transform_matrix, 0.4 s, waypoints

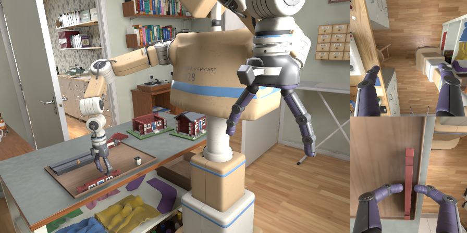R 385 -327 38, 0 0 -100, 1 100 0, 22, tips 0 -19 130, 0 19 130. L 408 392 398, 0 0 -100, 0 -100 0, 126, tips 0 75 146, 0 -74 147. Base. Camera 809 569 575, -67 -68 -30, -70 71 -5
right matrix: -1.000 0.013 -0.004 0.385 0.013 1.000 -0.001 -0.327 0.004 -0.001 -1.000 0.038; gripper: 0.022; thumb: 0.000 -0.019 0.130; index: 0.000 0.019 0.130
left matrix: 1.000 0.000 -0.003 0.408 0.000 -1.000 0.001 0.392 -0.003 -0.001 -1.000 0.398; gripper: 0.126; thumb: 0.000 0.075 0.146; index: 0.000 -0.074 0.147
base: 0.000 0.000 0.000

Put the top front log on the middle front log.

right matrix: -1.000 0.006 0.007 0.385 0.006 1.000 0.001 -0.327 -0.007 0.001 -1.000 0.020; index: 0.000 0.018 0.130
left matrix: 1.000 0.000 -0.003 0.408 0.000 -1.000 0.002 0.392 -0.003 -0.002 -1.000 0.398
